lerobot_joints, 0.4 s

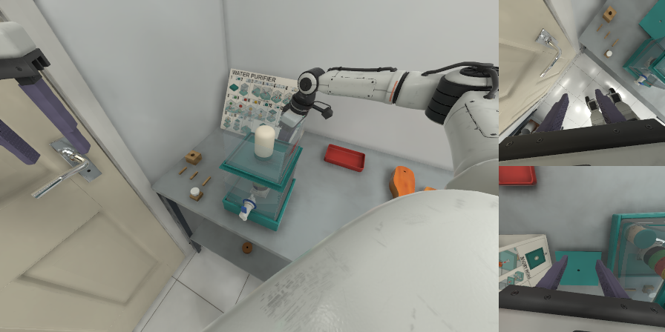R joints 93 67 -105 81 95 -66 -9, 535 -444 124, 20 9 -98, -37 93 0, 67. L joints 114 21 -90 72 109 -105 -138, 507 111 373, 0 0 -100, -21 -98 0, 64. Torso joints 384. Base. Head -32 46. Camera 138 -43 574, 59 -37 -72, -53 -85 0
{"right_j1.pos": 93.4, "right_j2.pos": 66.5, "right_j3.pos": -104.5, "right_j4.pos": 80.9, "right_j5.pos": 95.4, "right_j6.pos": -66.4, "right_j7.pos": -8.5, "right_grip.pos": 53, "left_j1.pos": 114.0, "left_j2.pos": 20.6, "left_j3.pos": -90.2, "left_j4.pos": 71.6, "left_j5.pos": 109.3, "left_j6.pos": -104.9, "left_j7.pos": -138.5, "left_grip.pos": 50, "t1.pos": 383.9, "forward.pos": 0.0, "left.pos": 0.0, "turn_left.pos": 0.0, "pan.pos": -32.3, "tilt.pos": 46.2}

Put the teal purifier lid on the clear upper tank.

{"right_j1.pos": 82.0, "right_j2.pos": 60.9, "right_j3.pos": -97.3, "right_j4.pos": 68.0, "right_j5.pos": 107.8, "right_j6.pos": -51.9, "right_j7.pos": -33.8, "right_grip.pos": 49, "left_j1.pos": 114.0, "left_j2.pos": 20.6, "left_j3.pos": -90.2, "left_j4.pos": 71.6, "left_j5.pos": 109.3, "left_j6.pos": -104.9, "left_j7.pos": -138.5, "left_grip.pos": 50, "t1.pos": 383.9, "forward.pos": 0.0, "left.pos": 0.0, "turn_left.pos": 0.0, "pan.pos": -32.1, "tilt.pos": 46.3}
